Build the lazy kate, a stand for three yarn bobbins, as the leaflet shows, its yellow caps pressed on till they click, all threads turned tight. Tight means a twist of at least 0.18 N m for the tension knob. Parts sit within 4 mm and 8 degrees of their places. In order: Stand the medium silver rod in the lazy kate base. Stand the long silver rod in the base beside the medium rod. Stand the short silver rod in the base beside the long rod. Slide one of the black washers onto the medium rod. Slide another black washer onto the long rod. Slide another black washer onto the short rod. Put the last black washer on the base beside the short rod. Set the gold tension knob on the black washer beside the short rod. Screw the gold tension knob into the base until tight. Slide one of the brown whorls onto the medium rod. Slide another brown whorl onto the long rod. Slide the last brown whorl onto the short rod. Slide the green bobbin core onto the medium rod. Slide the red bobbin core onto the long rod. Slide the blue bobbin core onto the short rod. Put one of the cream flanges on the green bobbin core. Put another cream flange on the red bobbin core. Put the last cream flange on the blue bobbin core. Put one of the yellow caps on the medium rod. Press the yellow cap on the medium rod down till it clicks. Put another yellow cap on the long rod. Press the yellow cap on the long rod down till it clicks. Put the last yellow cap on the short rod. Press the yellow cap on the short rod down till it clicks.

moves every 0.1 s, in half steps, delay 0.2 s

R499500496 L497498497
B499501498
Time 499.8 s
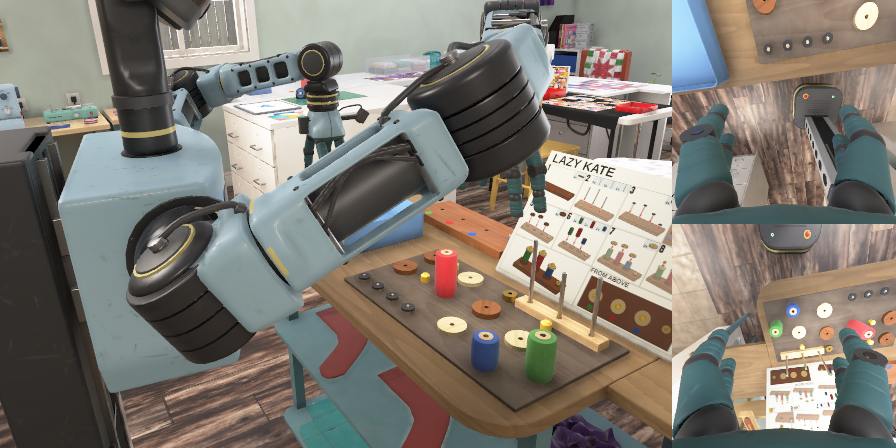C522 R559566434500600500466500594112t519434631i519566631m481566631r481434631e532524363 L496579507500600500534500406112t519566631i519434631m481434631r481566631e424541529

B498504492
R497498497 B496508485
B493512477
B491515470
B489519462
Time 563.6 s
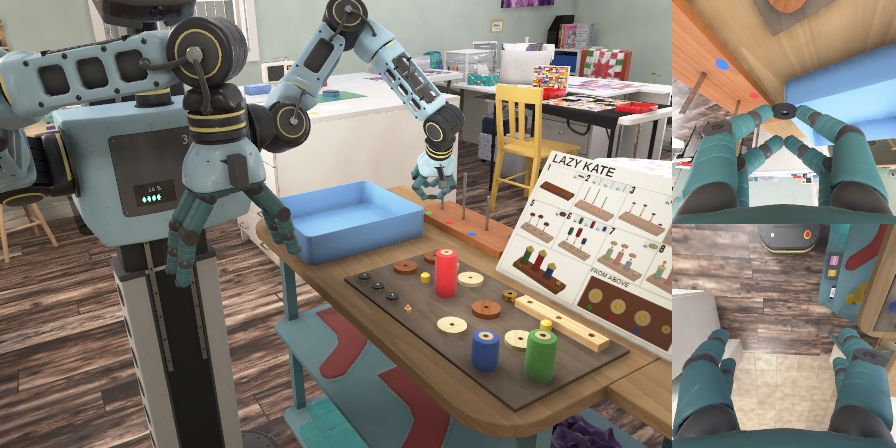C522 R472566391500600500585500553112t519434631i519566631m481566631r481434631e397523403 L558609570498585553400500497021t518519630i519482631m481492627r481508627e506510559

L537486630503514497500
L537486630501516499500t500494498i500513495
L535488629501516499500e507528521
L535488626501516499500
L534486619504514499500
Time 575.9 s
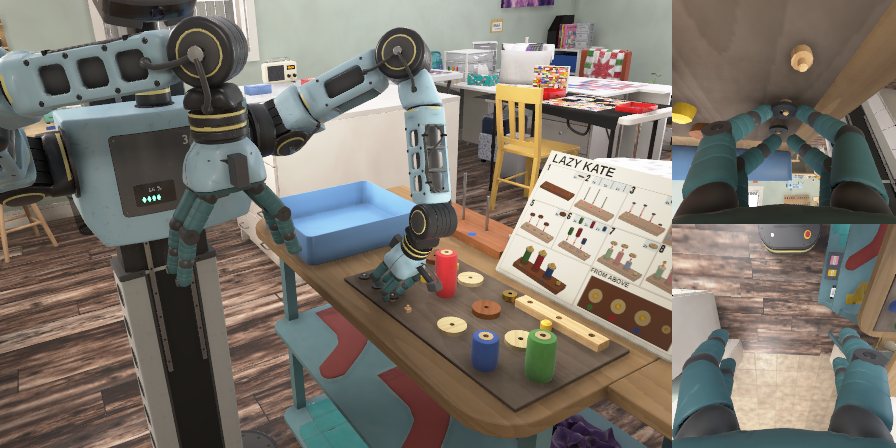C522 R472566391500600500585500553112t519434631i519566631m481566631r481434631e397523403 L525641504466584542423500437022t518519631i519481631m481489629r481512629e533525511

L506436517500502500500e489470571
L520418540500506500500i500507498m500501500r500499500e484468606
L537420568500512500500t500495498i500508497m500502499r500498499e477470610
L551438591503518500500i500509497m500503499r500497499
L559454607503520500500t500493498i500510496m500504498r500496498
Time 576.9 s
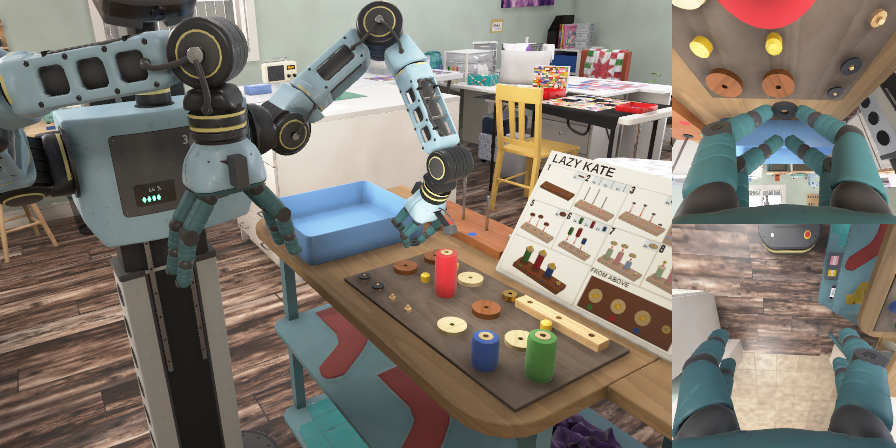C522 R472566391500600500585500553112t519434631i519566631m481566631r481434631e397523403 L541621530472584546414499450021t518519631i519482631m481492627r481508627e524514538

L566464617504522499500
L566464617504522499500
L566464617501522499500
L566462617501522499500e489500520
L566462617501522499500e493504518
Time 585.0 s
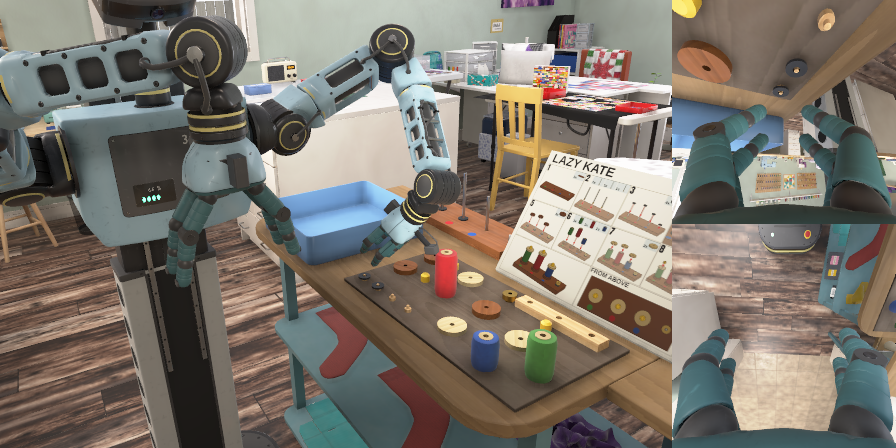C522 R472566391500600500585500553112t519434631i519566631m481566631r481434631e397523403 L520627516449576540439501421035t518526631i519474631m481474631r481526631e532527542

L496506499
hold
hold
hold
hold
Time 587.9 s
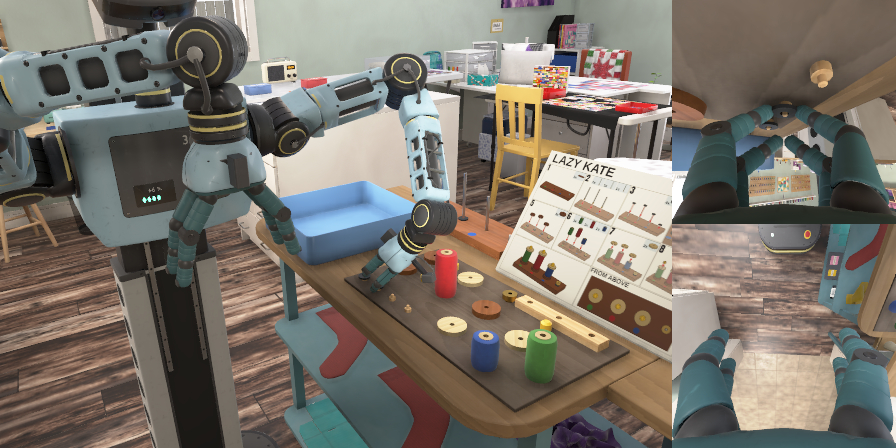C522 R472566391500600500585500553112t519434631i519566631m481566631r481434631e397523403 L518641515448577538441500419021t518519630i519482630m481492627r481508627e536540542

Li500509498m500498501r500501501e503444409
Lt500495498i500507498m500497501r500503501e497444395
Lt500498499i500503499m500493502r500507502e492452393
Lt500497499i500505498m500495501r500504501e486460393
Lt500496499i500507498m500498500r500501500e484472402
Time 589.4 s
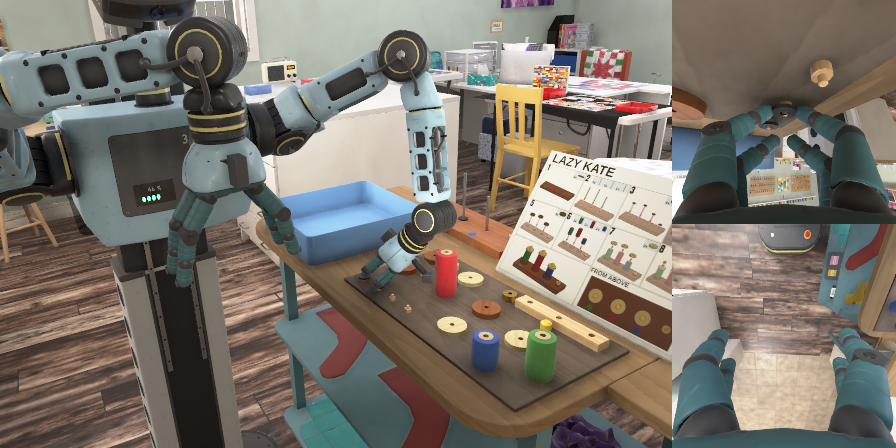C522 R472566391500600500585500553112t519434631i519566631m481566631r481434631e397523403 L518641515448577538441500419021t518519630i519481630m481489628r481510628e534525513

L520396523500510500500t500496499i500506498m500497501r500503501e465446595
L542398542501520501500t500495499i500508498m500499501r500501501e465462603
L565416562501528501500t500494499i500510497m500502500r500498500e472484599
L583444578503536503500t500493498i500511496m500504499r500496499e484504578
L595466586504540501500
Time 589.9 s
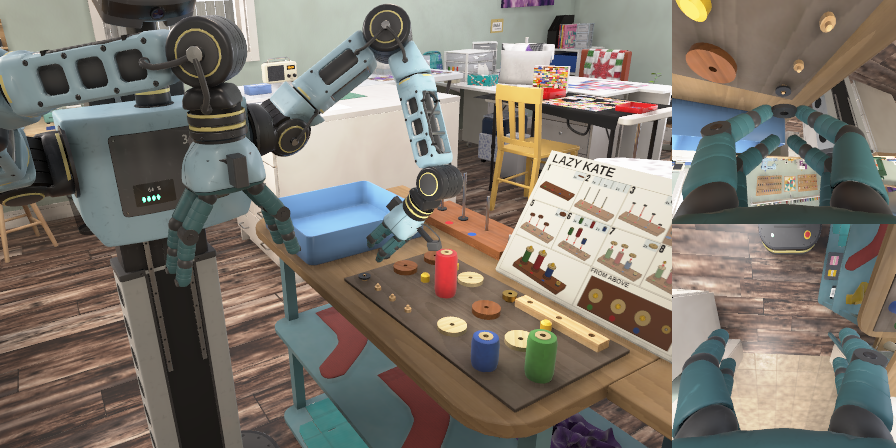C522 R472566391500600500585500553112t519434631i519566631m481566631r481434631e397523403 L524623519451578540436499423022t518519630i519481630m481488628r481511628e528515528

L599480591504542501500t500491498i500513496m500505499r500496499
L602482591503542500500t500491497r500497499
L600484592503542500500
L600484592501542499500
L602484593503542497500e503506506
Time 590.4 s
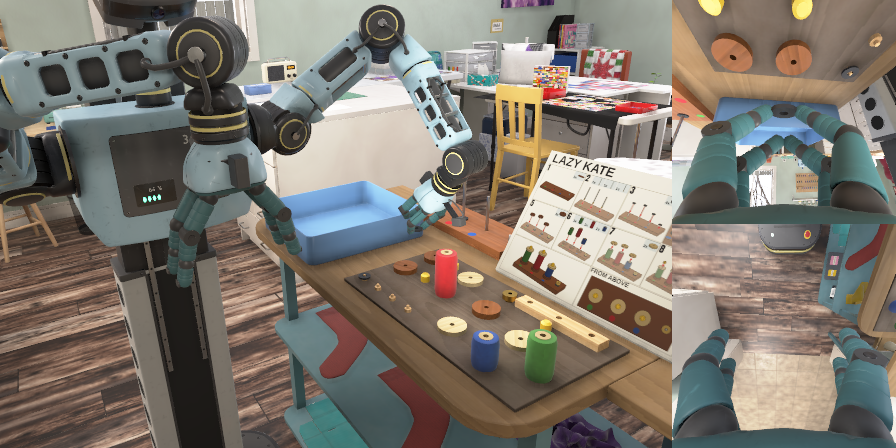C522 R472566391500600500585500553112t519434631i519566631m481566631r481434631e397523403 L545616537463577552417499444021t518518631i519481631m481493628r481507627e525516540

L603484592503542497500i500515495m500501499e504508504
L603482592503544497500e506510506
L602482591501544499500e506516511
L602482591501544499500e508520514
L600484592501544499500e510524516
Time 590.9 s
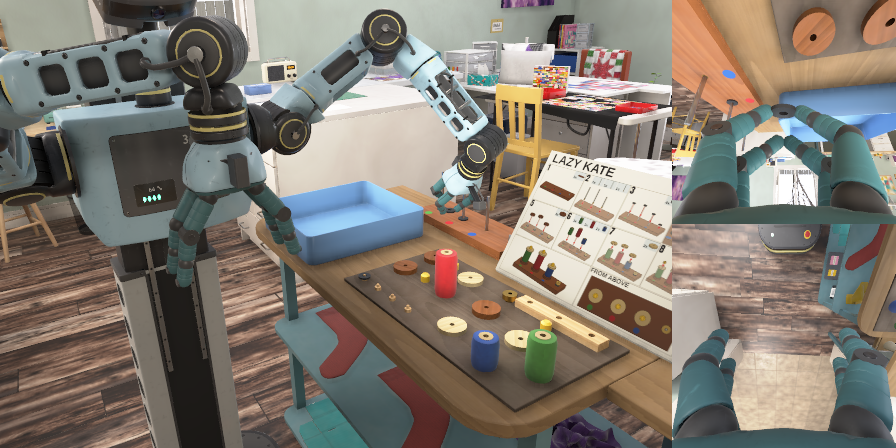C522 R472566391500600500585500553112t519434631i519566631m481566631r481434631e397523403 L568613557481577561404499471021t518518630i519481631m481493627r481507627e526518542

L600484592503542497500
L596484588503540497500
L582486574503536497500
L562488557501528499500
L535492535501518499500
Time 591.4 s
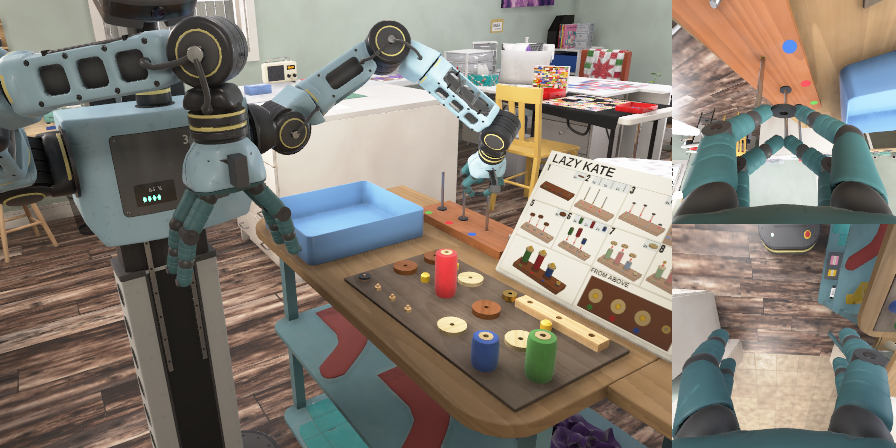C522 R472566391500600500585500553112t519434631i519566631m481566631r481434631e397523403 L590610575499577564400499500021t518518630i519481631m481493627r481507627e528523546

L516494518
Lt501493498i499512496m500499500r500501500
Lt501496500i499508498m500495502r500504502
L497498500t500497500i499507498m500494502r500505502
Li499507498
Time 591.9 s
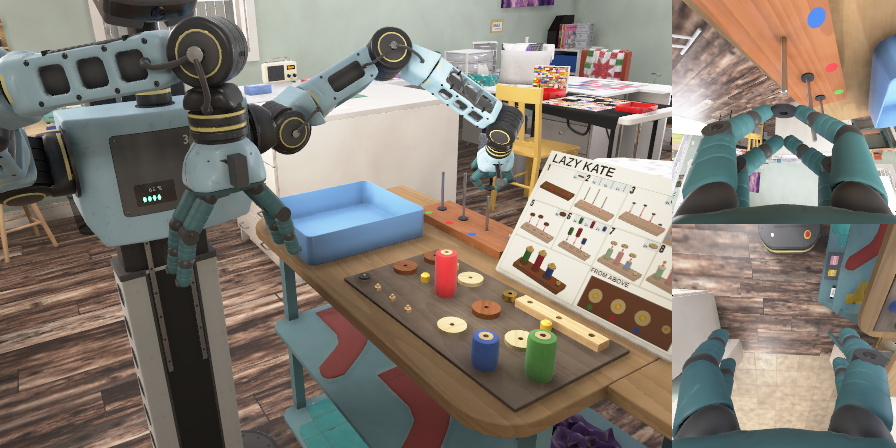C522 R472566391500600500585500553112t519434631i519566631m481566631r481434631e397523403 L597609581505577564400499510021t519518630i519481631m481492628r481508627e528526548

Lm500498501
hold
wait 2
L497512500
L496526499
L496532499
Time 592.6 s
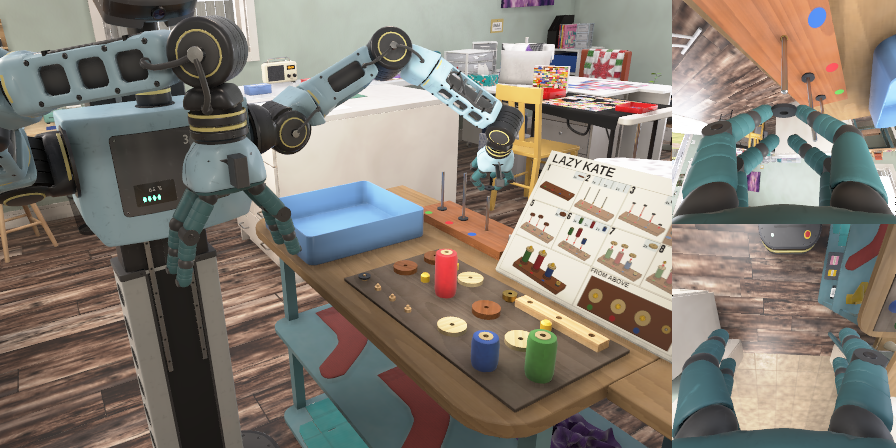C522 R472566391500600500585500553112t519434631i519566631m481566631r481434631e397523403 L597609581506577564400499510022t518519631i519481631m481487630r481512629e528526548

L496528499
L497530500
L497538500
L496558501
L497574500
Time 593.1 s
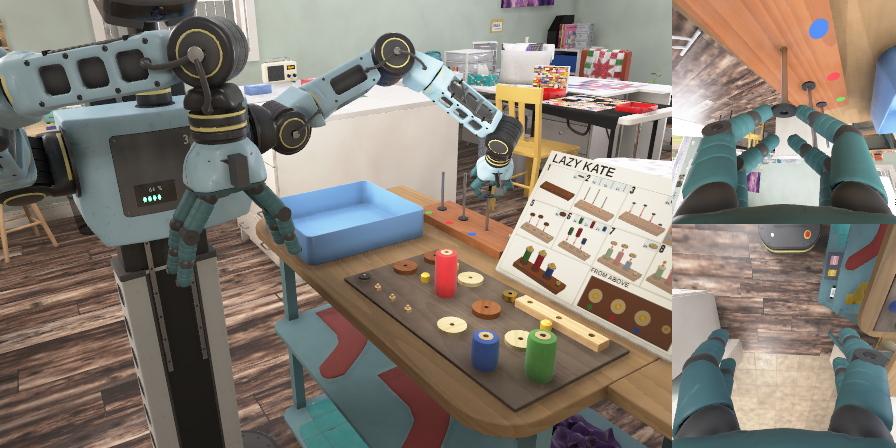C522 R472566391500600500585500553112t519434631i519566631m481566631r481434631e397523403 L597615581506576564400499510022t518519631i519481631m481487630r481512629e530529549

L499580501
L497576500t500495498i500508497m500501499r500499499
L496560501t500494498i500510497m500503499r500498499
L494544500t500495498i500508498
L496524501t500499499i500502499m500500501r500500501
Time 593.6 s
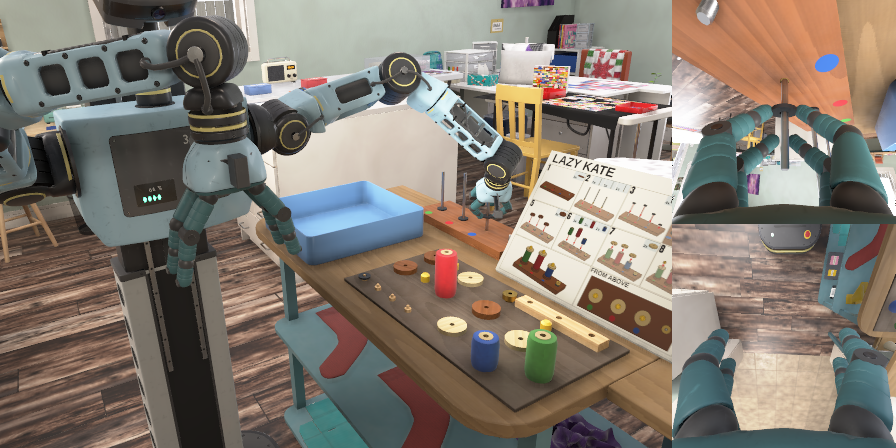C522 R472566391500600500585500553112t519434631i519566631m481566631r481434631e397523403 L597630581505576564400499510022t518519631i519481631m481487629r481512629e533540550

Lt500502500i500499500m500497501r500502501
Lt500504501i500497500m500494501r500505501
Lt500505500i500495500m500493500r500507500
Lt500506500i500491500m500489501r500511501
Lt500504500m500491501r500510501
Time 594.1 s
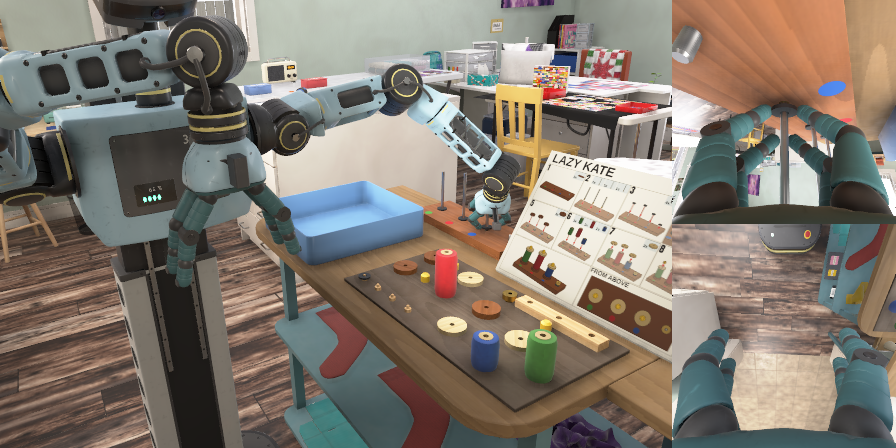C522 R472566391500600500585500553112t519434631i519566631m481566631r481434631e397523403 L597636581506576564400499510025t518521631i519480631m481487630r481512629e534545551

Li500493500m500493501r500508501
hold
hold
Li500501500
Li500502500m500499500
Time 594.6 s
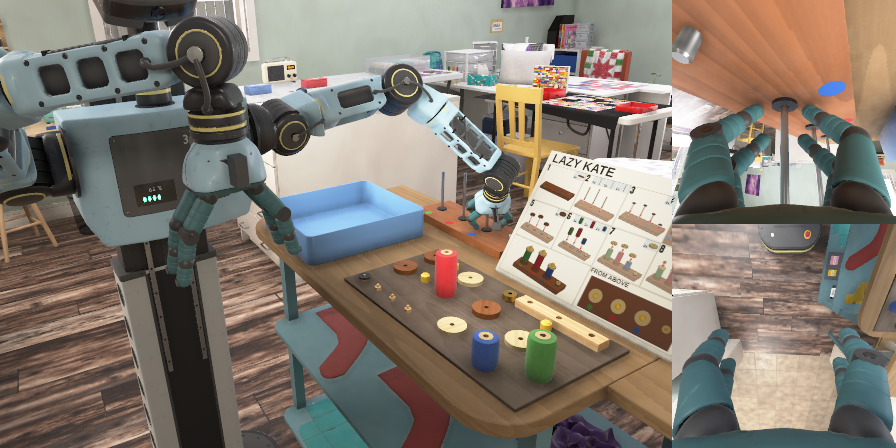C522 R472566391500600500585500553112t519434631i519566631m481566631r481434631e397523403 L597636581506577564400499510041t518526631i519470631m481475631r481525630e534545551

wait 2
Le506498489
Le510492476
Le511488469
Li500501500e511488466
Li500503500e514492463
hold
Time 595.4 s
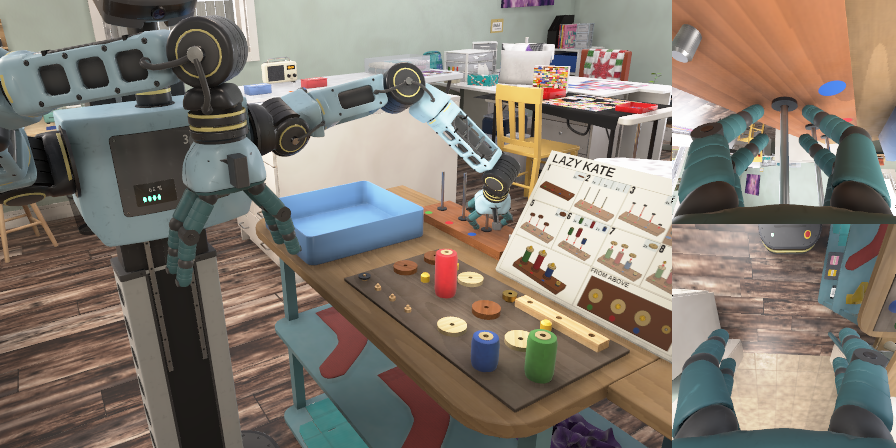C522 R472566391500600500585500553112t519434631i519566631m481566631r481434631e397523403 L597636581506576564400499510039t518526631i519471631m481474631r481525631e535544548

hold
hold
hold
L494480486
L494460469500500497500
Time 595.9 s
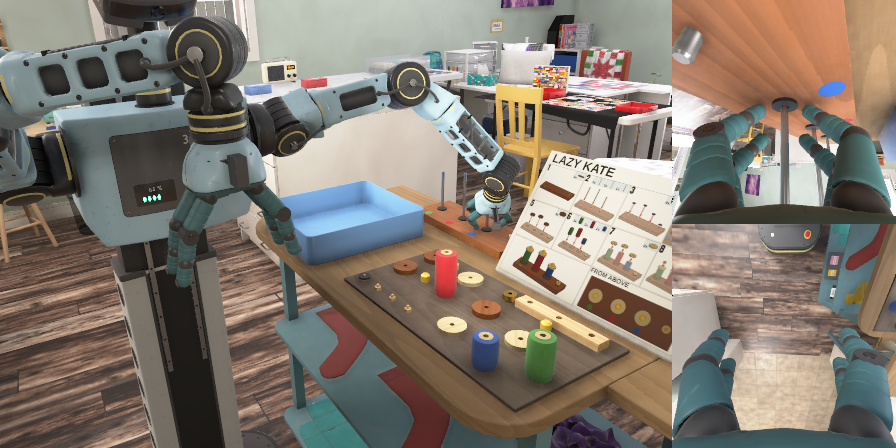C522 R472566391500600500585500553112t519434631i519566631m481566631r481434631e397523403 L597636581506577564400499510037t518526631i519474631m481474631r481525631e537542543

L492434446e492438466
L484416431
L470412419500492500500
L451418417500484500500
L426438421499474501500
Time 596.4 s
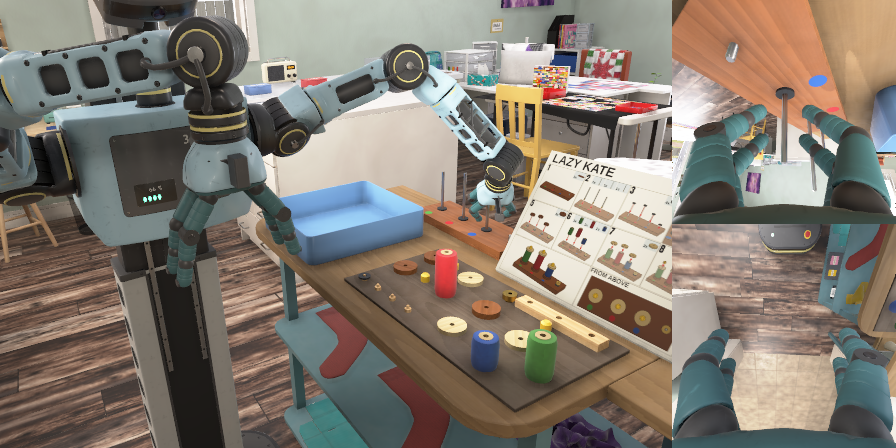C522 R472566391500600500585500553112t519434631i519566631m481566631r481434631e397523403 L595625571507576564401501510036t518526631i519474631m481474631r481525631e535533538

L408462428500464503500e477450469
L393484438500458503500e483464472
L384500443500454503500e486476489
L381508446500452503500e489486508
L381510449499452501500e490490516
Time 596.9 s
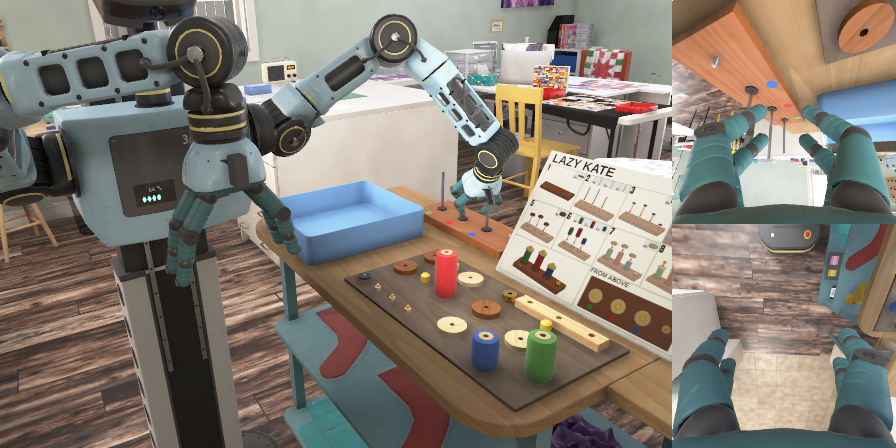C522 R472566391500600500585500553112t519434631i519566631m481566631r481434631e397523403 L578616555494577564401501489036t518527631i519474631m481474631r481525631e530519531

L380512450499452501500e492496525
L380512450500452503500e492496523
L380512450500450503500e493498521
L380510450500450503500e493502530
L381510449499452501500e493502530
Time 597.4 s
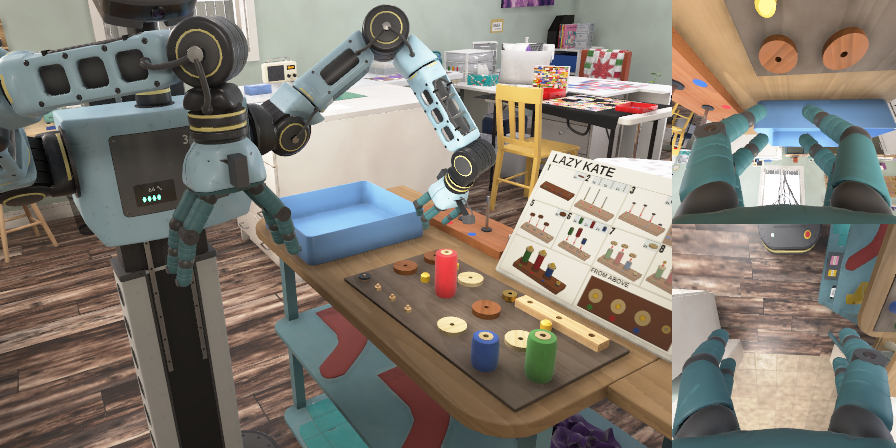C522 R472566391500600500585500553112t519434631i519566631m481566631r481434631e397523403 L553618544472577558410501456036t518527631i519474631m481474631r481525631e527515534

L381512449499452501500
L381512449499452501500
L381516449500452503500e496506521
L390528452500456503500e506522528
L402546459499460501500e520538523
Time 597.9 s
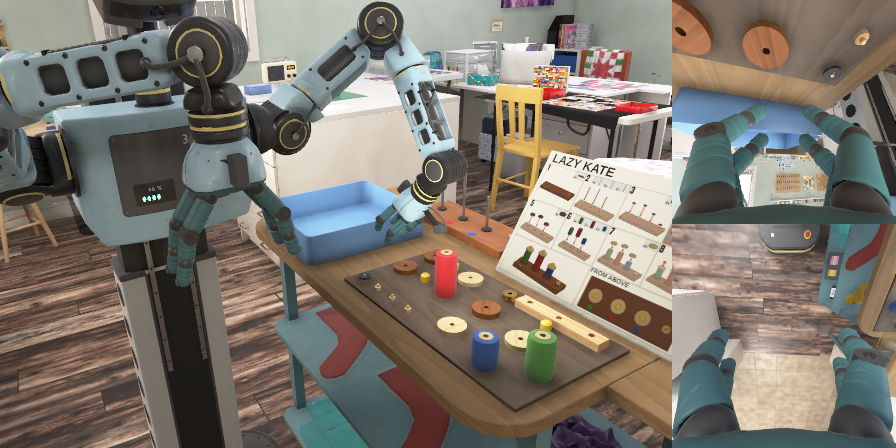C522 R472566391500600500585500553112t519434631i519566631m481566631r481434631e397523403 L527621533454577545431501428036t518527631i519474631m481474631r481525631e524514539

L432556472499472501500
L459558484
L482540493
L492520497499496499500
hold
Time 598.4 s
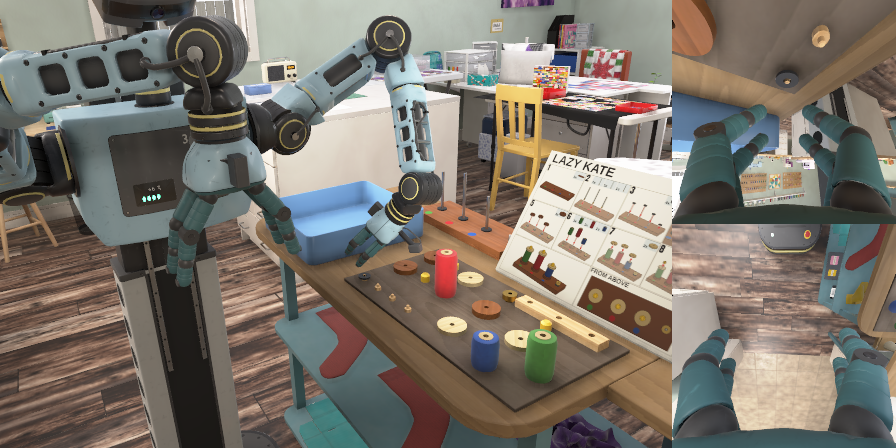C522 R472566391500600500585500553112t519434631i519566631m481566631r481434631e397523403 L512631526445576534448501415036t518527631i519474631m481474631r481525631e528521542

hold
hold
hold
hold
hold
hold
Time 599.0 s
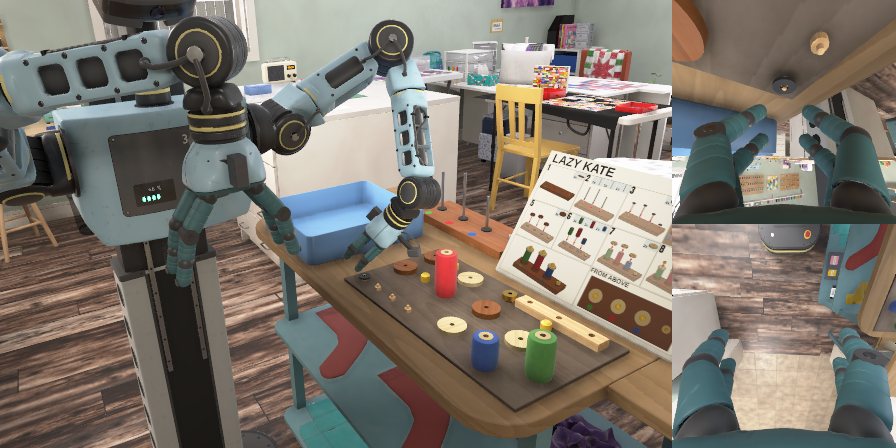C522 R472566391500600500585500553112t519434631i519566631m481566631r481434631e397523403 L511633526445577533449500414036t518527631i519474631m481474631r481525631e529523542

L499514501
L499530501
L499538501
L499536501
L499528501
L497518500
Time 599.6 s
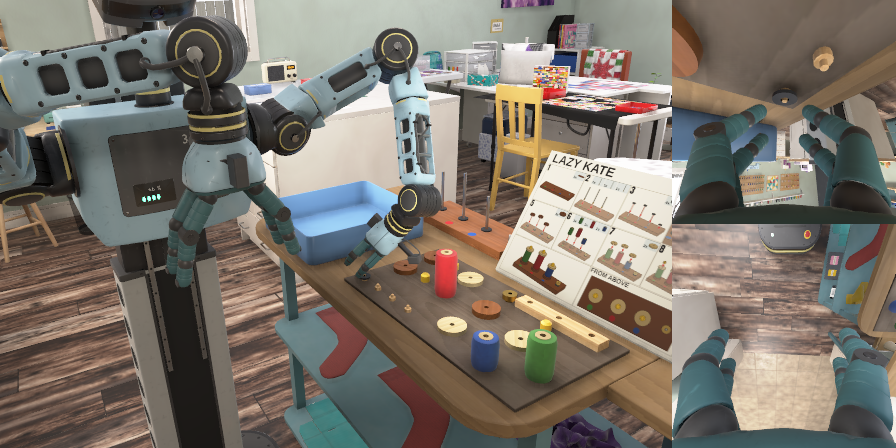C522 R472566391500600500585500553112t519434631i519566631m481566631r481434631e397523403 L511638526445576533449500414036t518527631i519474631m481474631r481525631e531527542

L497508500
hold
L499500501
Lt500489499i500510500m500510500r500490500
Lt500496499i500504499m500504499r500496499
Lt500493498i500509498m500510498r500491498
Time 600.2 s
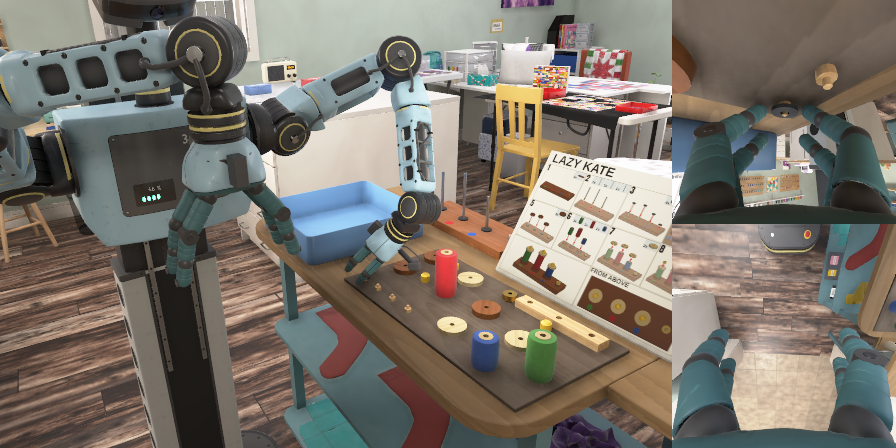C522 R472566391500600500585500553112t519434631i519566631m481566631r481434631e397523403 L511641526445577533449500414036t518526631i519474631m481474631r481525631e533531543

Lt500492497i500514496m500513496r500487496
Lt500494499i500509498m500508498r500493498
Lt500498500i500503499m500500501r500500501
hold
Lm500497501
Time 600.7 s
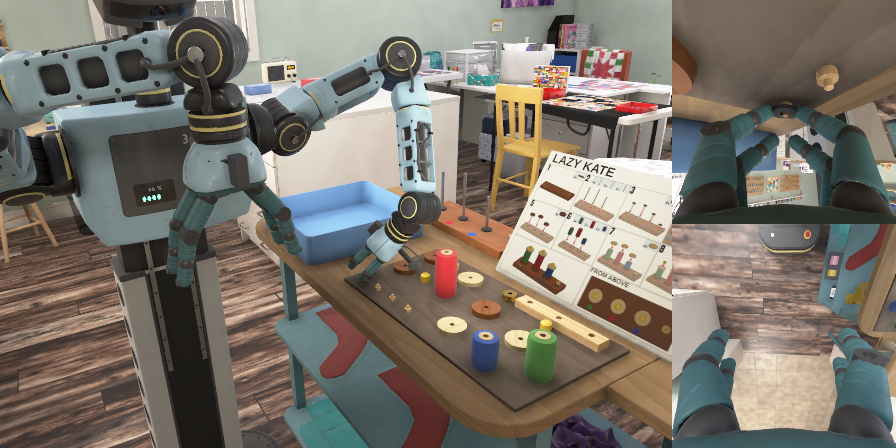C522 R472566391500600500585500553112t519434631i519566631m481566631r481434631e397523403 L512641526445577533449500414022t518519630i519481630m481488628r481512628e533531543

Lt500496499i500505499m500499500r500501500
hold
L497496500
L497474500
L499448501500502500500
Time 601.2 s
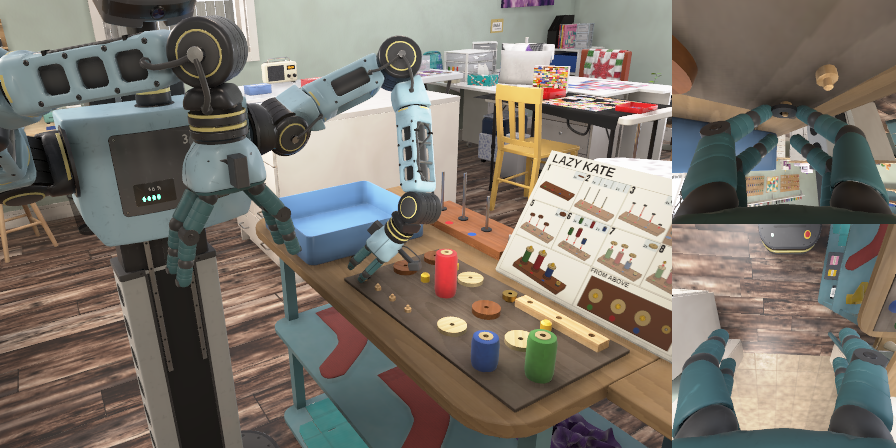C522 R472566391500600500585500553112t519434631i519566631m481566631r481434631e397523403 L511641526445577533449500414022t518519630i519481630m481485630r481515629e533531543

L501412504500504500500
L507390507500508500500t500496499i500507498m500502499r500498499
L524390513501520501500t500495499i500509498m500503499r500497499
L544408518500532503500t500494499i500510497m500504499r500496499e456452510
L559442525500542503500i500511497m500505499r500495499e480488514
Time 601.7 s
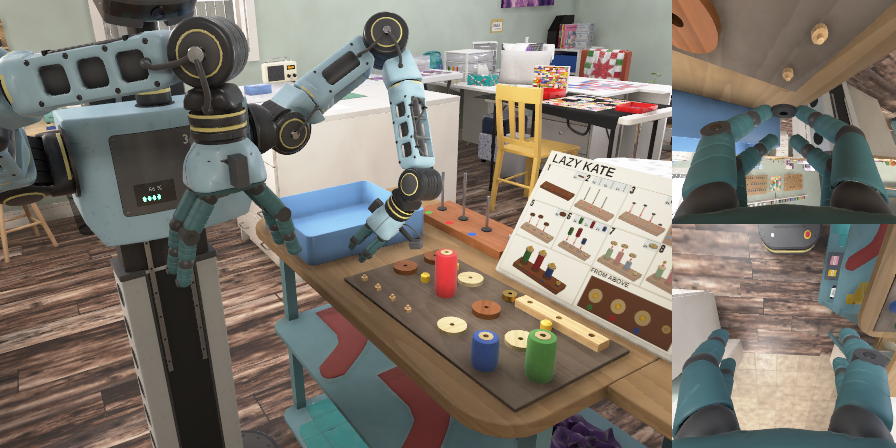C522 R472566391500600500585500553112t519434631i519566631m481566631r481434631e397523403 L513626527447577535446500416022t518519630i519481631m481486629r481514629e527519543

L568474528501546501500t500493498i500512496m500505498r500495499e500508511
L569496530501550501500t500492498i500513496r500496499e514516500
L568504528503550500500t500492497
L566506527503550500500
L566508527501550499500
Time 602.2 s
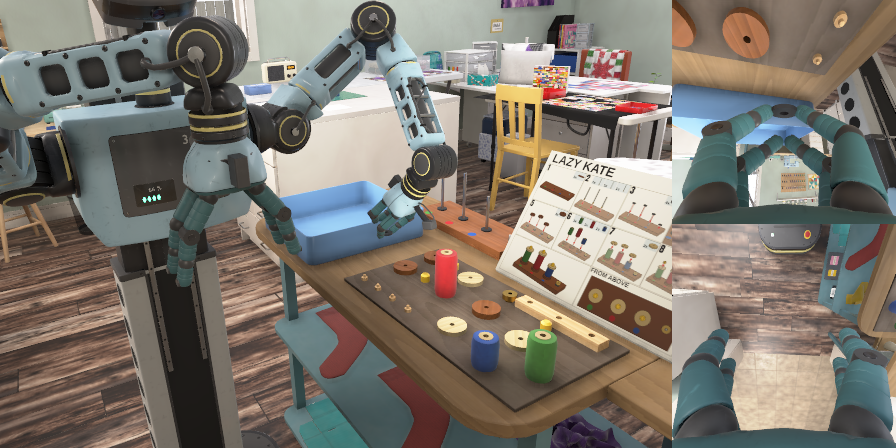C522 R472566391500600500585500553112t519434631i519566631m481566631r481434631e397523403 L526617532459577549423499437021t518519631i519481631m481492627r481508627e522514545

L568510528500550500500
L568510528500550500500
L568510528500550500500
L569510527500550497500
L569510527500550497500
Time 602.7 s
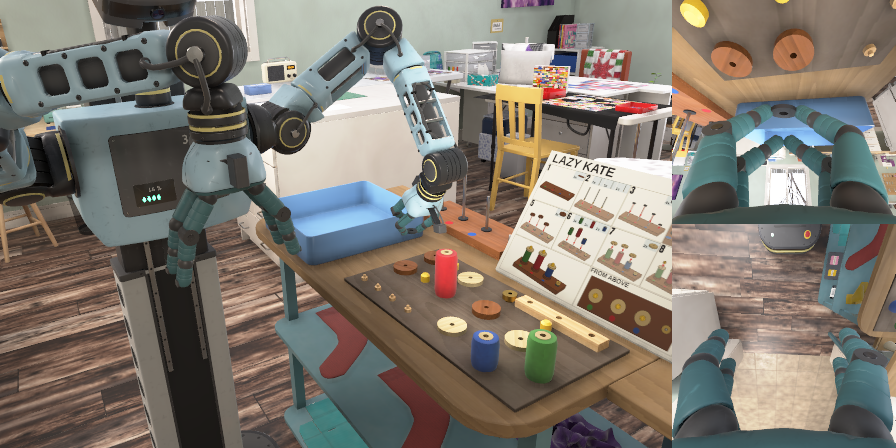C522 R472566391500600500585500553112t519434631i519566631m481566631r481434631e397523403 L542619538479576561405499468021t518518630i519481631m481492627r481508627e525517543

L569510527500552497500
L566510527499552499500
L568508525500552500500
L569508527500550500500e501498493
L569508527500550497500
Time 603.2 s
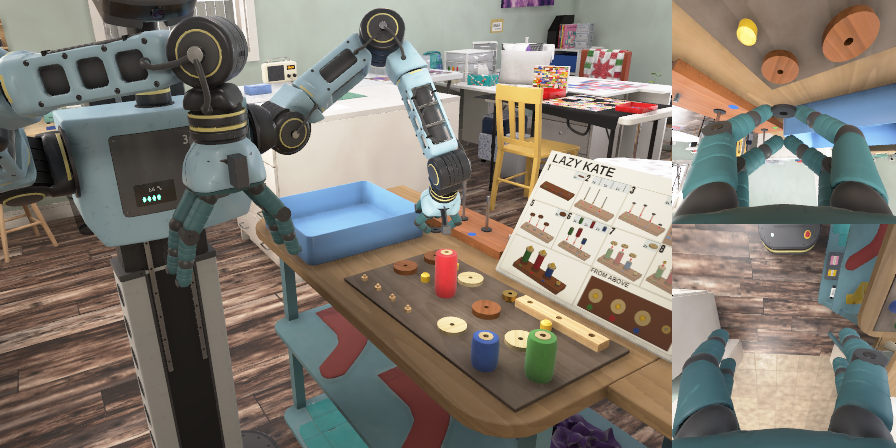C522 R472566391500600500585500553112t519434631i519566631m481566631r481434631e397523403 L558621544502577564400500504021t518518630i519481631m481492627r481508627e525517543

L569510527500550497500
L568510525500550497500
L568510525500550500500
L566508527500550500500
L568508525500550500500
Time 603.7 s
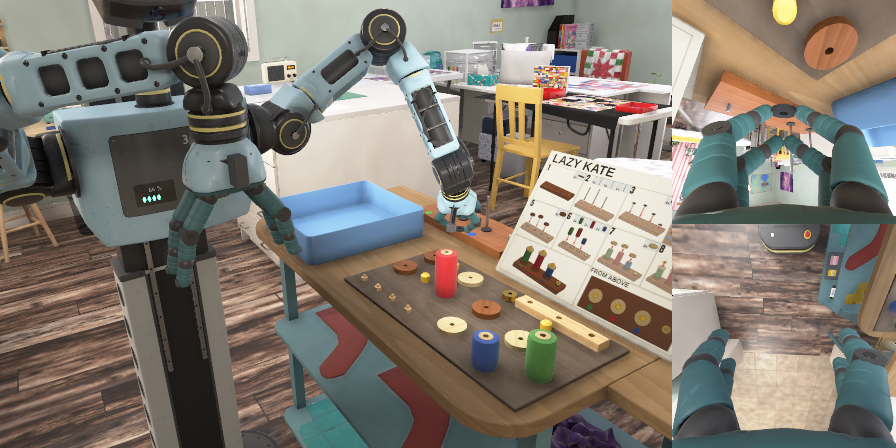C522 R472566391500600500585500553112t519434631i519566631m481566631r481434631e397523403 L574623549525576559408500539021t518518630i519481631m481492627r481508627e525517542

L568508525499552499500
L566510524499552499500
L565510525499550499500
L565508525501550499500
L568508525501550499500
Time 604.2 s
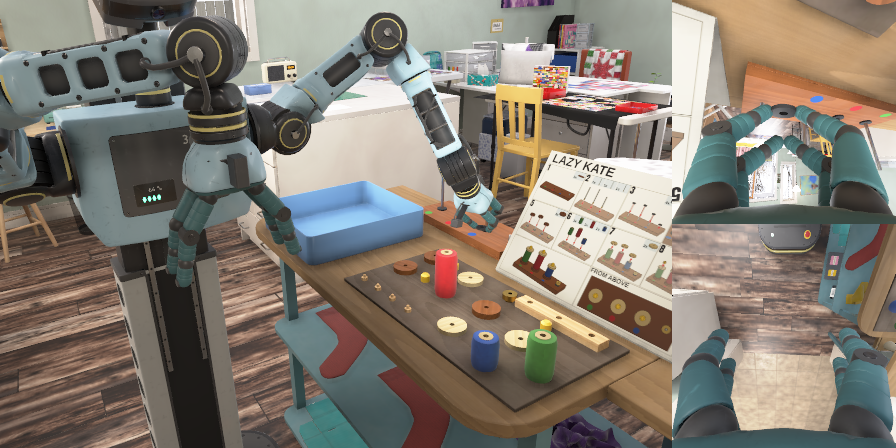C522 R472566391500600500585500553112t519434631i519566631m481566631r481434631e397523403 L589626554544577546428500570021t518518630i519481631m481492627r481508627e526519544

L566508524499550499500
L564508524499548499500
L552508521500540500500
L540506517501532499500
L521502510500520500500
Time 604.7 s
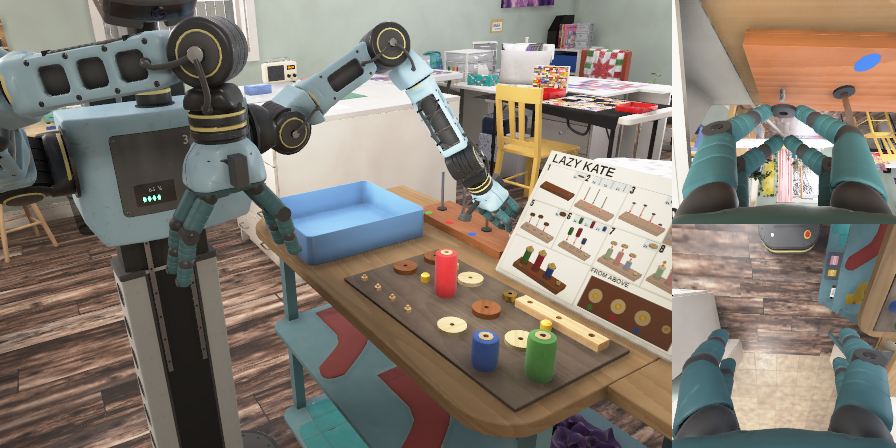C522 R472566391500600500585500553112t519434631i519566631m481566631r481434631e397523403 L604628559558577528457500590021t518518630i519481631m481492627r481508627e527523547

hold
Lt500496499i500510496m500497501r500504501
Lt500498500i500506498m500494502r500507502
hold
hold
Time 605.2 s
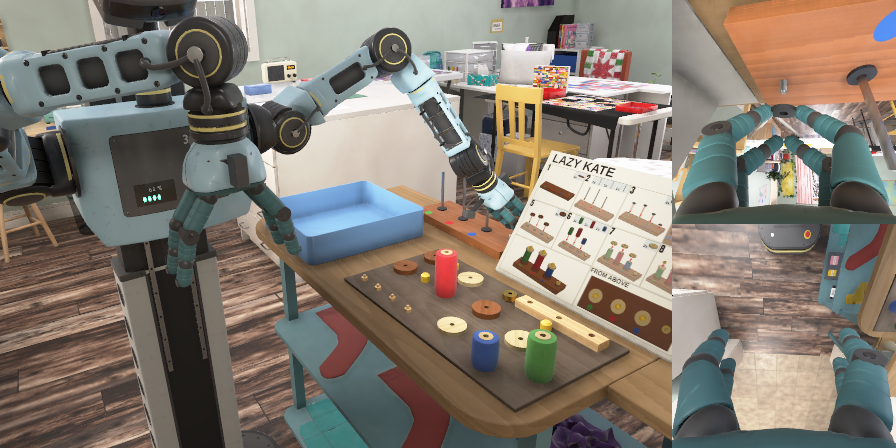C522 R472566391500600500585500553112t519434631i519566631m481566631r481434631e397523403 L608628560560577521468500595021t518519630i519481631m481491627r481509628e528526549

Lm500498501
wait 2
L497512500
L496524499
L496530499
L497526500
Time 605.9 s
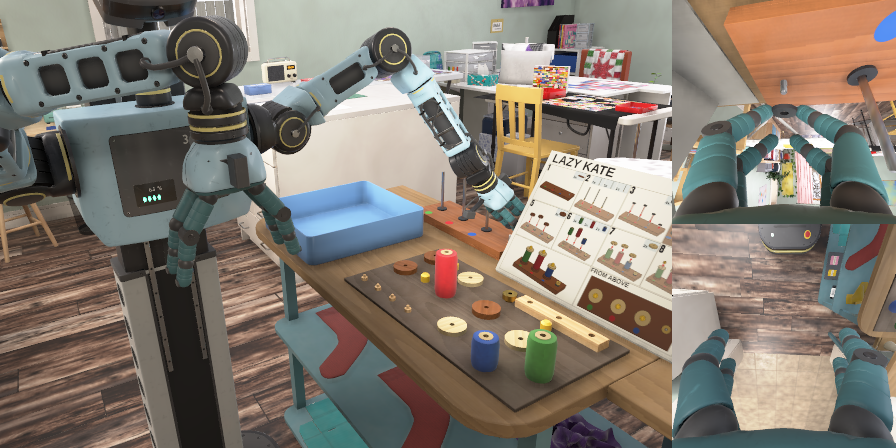C522 R472566391500600500585500553112t519434631i519566631m481566631r481434631e397523403 L608629560560577521467500595022t518520631i519481631m481486629r481514629e528526550

L497522500
L497520500t500497499i500504499
L497512500t500499500i500501500
L496506501t500501500i500499500m500499500r500501500
Lt500504500i500497500m500496500r500504500
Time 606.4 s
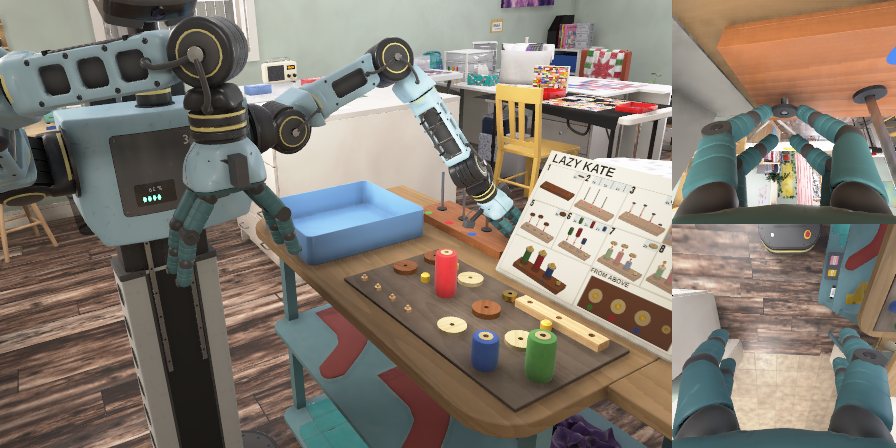C522 R472566391500600500585500553112t519434631i519566631m481566631r481434631e397523403 L608635560560577521467500595022t518520631i519481631m481486629r481514629e529531552

Lt500505500i500495500m500494500r500506500
Lt500505500i500494500m500491501r500508501
Li500496500m500492501r500507501
Lm500494501r500506501
Lr500504501
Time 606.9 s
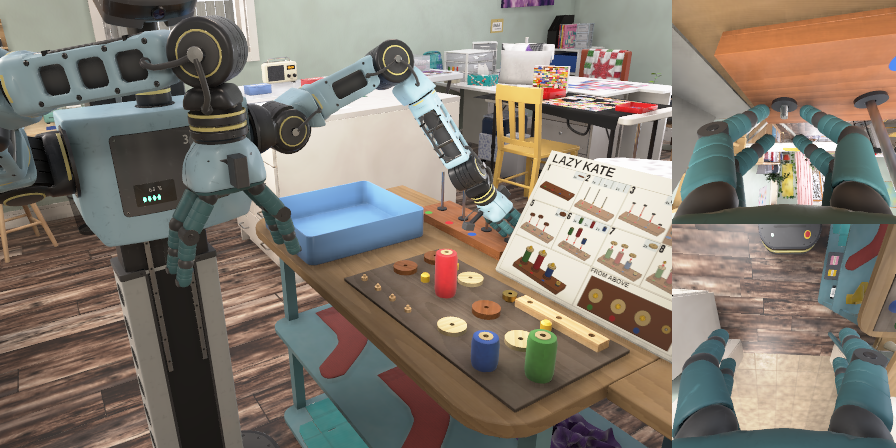C522 R472566391500600500585500553112t519434631i519566631m481566631r481434631e397523403 L608636560560577521467500595032t518525631i519476631m481481630r481520630e529532552

Lm500498501
hold
hold
L480484503
L462468504500498500500t500502500i500497500m500497500r500503500
L434454493497488503500
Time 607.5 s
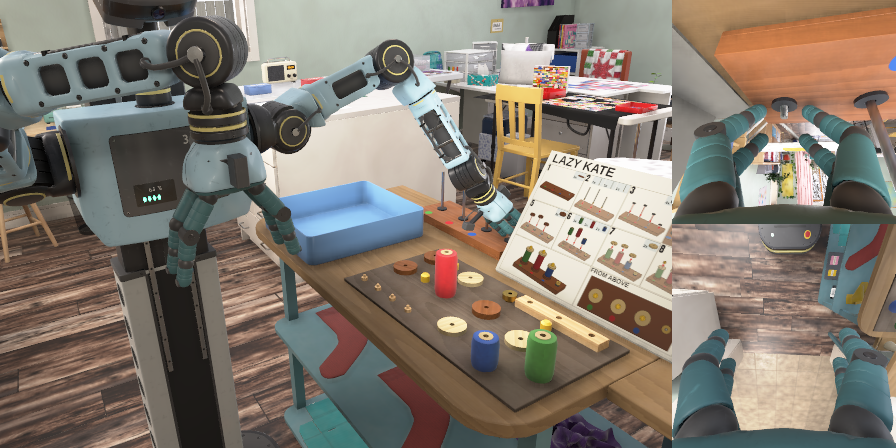C522 R472566391500600500585500553112t519434631i519566631m481566631r481434631e397523403 L608636560560577521467500595036t518526631i519474631m481474631r481525631e529532552

L415450477496478507500i500498500
L408454462494466511500e479424448
L414460450493460513500e486432432
L431474442493458513500e497452429
L449486438493456513500e503476452
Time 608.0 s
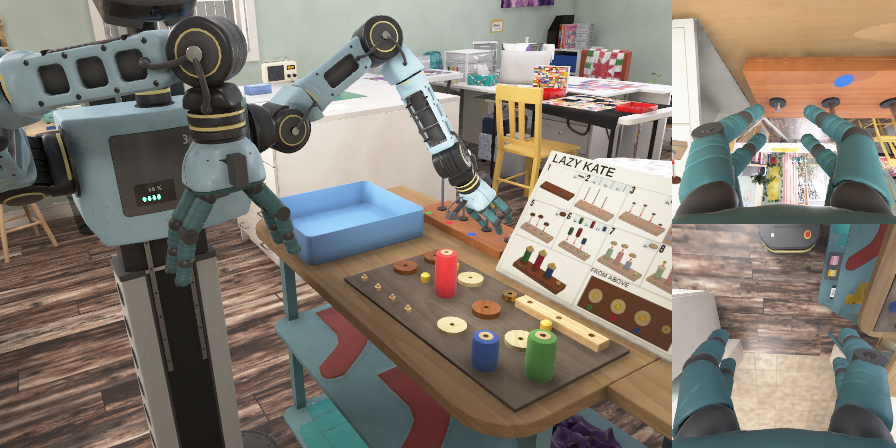C522 R472566391500600500585500553112t519434631i519566631m481566631r481434631e397523403 L594627557555579527455501589040t518528631i519472631m481471631r481528631e523520550

L466496438493456513500e510500479
L479500436490454513500e516516496
L489504435490456513500
L496508434490456510500
L501510434489456508500
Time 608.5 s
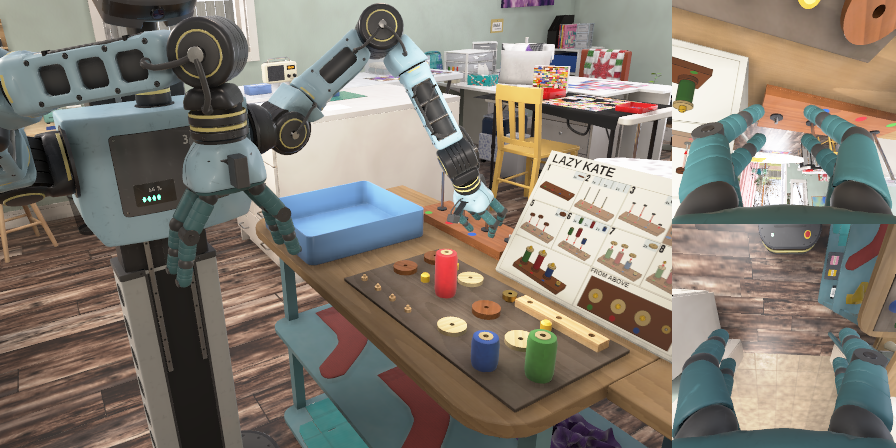C522 R472566391500600500585500553112t519434631i519566631m481566631r481434631e397523403 L585625544537585537428501570040t518528631i519472631m481471631r481528631e524514542

L501510434489456506500
L503510435489456506500
L503510435489456506500
L503510435487456504500
L501512434487456504500e528548480
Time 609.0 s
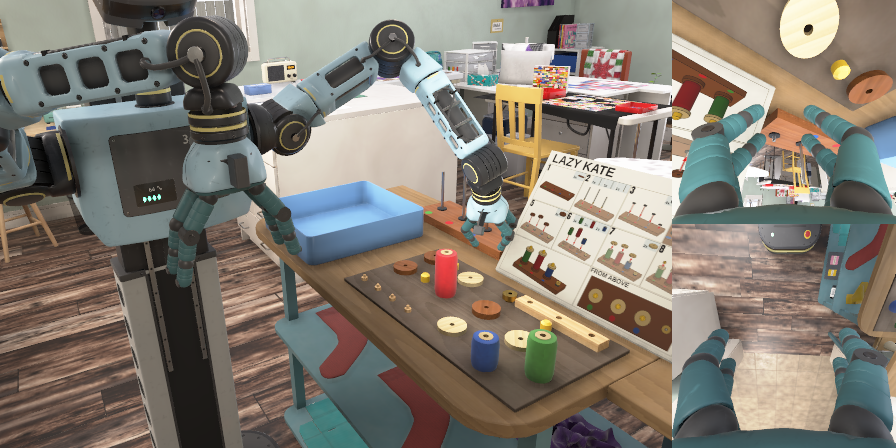C522 R472566391500600500585500553112t519434631i519566631m481566631r481434631e397523403 L585627529519590540410500543040t518528631i519472631m481471631r481528631e530523541

L501512434487456501500
L500510435487456501500
L501510436486456500500
L501510436486456500500
L501510436487456499500
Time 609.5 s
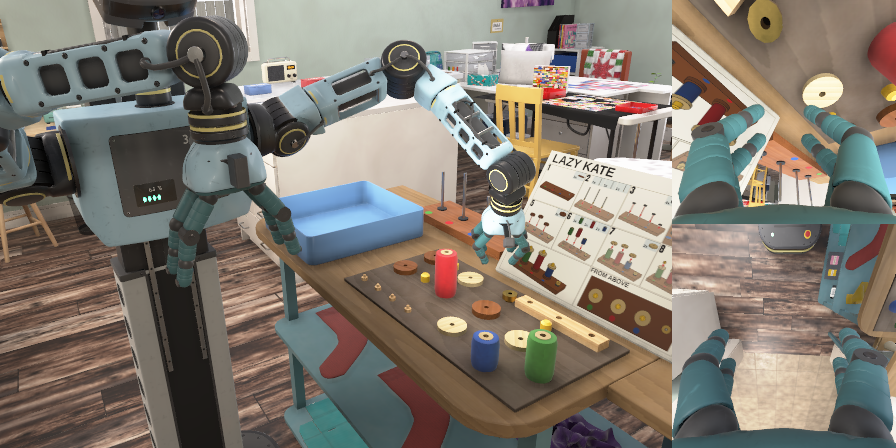C522 R472566391500600500585500553112t519434631i519566631m481566631r481434631e397523403 L586630515504593536401500510040t518528631i519472631m481471631r481528631e536533537

L500510438489458497500
L499508445489466497500
L500506458492474497500
L499502476
hold
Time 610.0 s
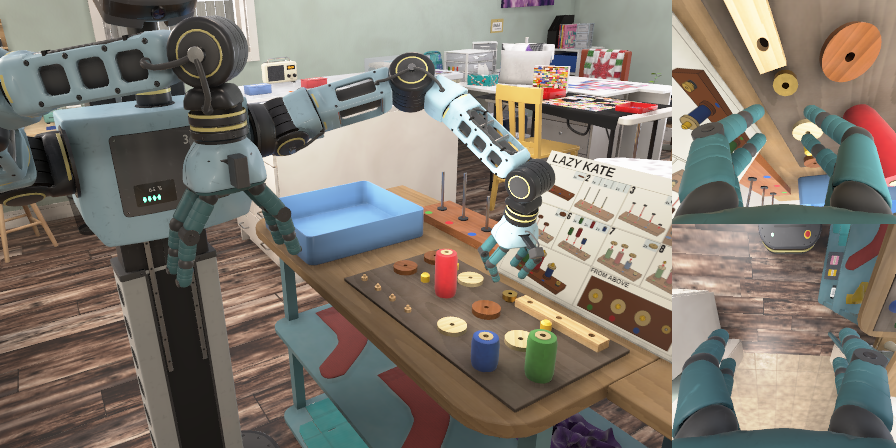C522 R472566391500600500585500553112t519434631i519566631m481566631r481434631e397523403 L586633501494596528402500480040t518528631i519472631m481471631r481528631e539539529

L497498497497498500500
hold
hold
hold
hold
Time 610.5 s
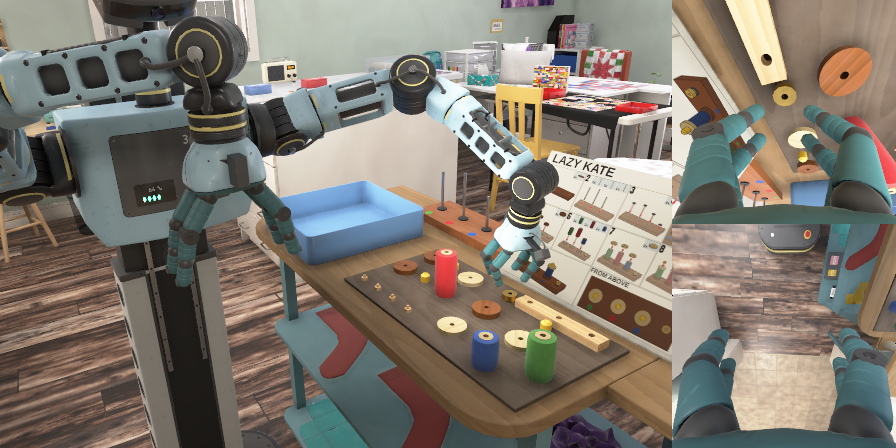C522 R472566391500600500585500553112t519434631i519566631m481566631r481434631e397523403 L586633499493596526403500475040t518528631i519472631m481471631r481528631e539539527

L496498501
L494496503
hold
hold
hold
L497498500
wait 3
L497516503
